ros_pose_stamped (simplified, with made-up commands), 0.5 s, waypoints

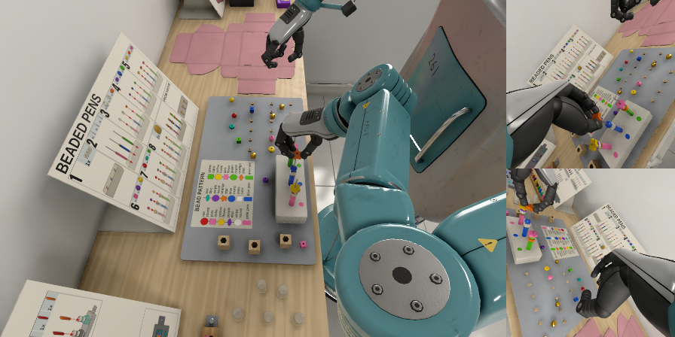R 388 -208 212, 1 0 -100, 87 49 1, 18, tips 17 24 107, 17 70 108, 7 43 74. L 360 40 184, 0 0 -100, -95 30 0, 10, tips 15 -33 125, 24 -58 125, 6 -57 126. Base. Camera 438 398 660, 2 -55 -84, -100 -3 -1
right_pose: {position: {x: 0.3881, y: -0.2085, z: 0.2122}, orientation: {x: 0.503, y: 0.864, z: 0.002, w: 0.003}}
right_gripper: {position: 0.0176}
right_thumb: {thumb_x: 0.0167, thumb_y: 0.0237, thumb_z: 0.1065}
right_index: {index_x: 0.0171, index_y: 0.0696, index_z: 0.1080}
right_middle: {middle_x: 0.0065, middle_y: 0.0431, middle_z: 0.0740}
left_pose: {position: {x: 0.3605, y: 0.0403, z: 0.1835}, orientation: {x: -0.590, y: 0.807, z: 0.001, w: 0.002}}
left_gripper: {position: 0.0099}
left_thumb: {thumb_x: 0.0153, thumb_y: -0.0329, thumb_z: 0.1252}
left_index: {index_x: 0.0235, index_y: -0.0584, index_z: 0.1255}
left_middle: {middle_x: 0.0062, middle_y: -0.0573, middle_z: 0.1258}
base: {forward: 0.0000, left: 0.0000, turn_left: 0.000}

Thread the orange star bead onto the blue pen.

right_pose: {position: {x: 0.3881, y: -0.2086, z: 0.2122}, orientation: {x: 0.503, y: 0.864, z: 0.002, w: 0.003}}
right_gripper: {position: 0.0174}
right_thumb: {thumb_x: 0.0166, thumb_y: 0.0233, thumb_z: 0.1063}
right_index: {index_x: 0.0171, index_y: 0.0696, index_z: 0.1079}
right_middle: {middle_x: 0.0066, middle_y: 0.0431, middle_z: 0.0741}
left_pose: {position: {x: 0.3606, y: 0.0402, z: 0.1505}, orientation: {x: -0.588, y: 0.809, z: 0.001, w: 0.002}}
left_gripper: {position: 0.0000}
left_thumb: {thumb_x: 0.0153, thumb_y: -0.0389, thumb_z: 0.1237}
left_index: {index_x: 0.0232, index_y: -0.0568, index_z: 0.1250}
left_middle: {middle_x: 0.0060, middle_y: -0.0542, middle_z: 0.1246}
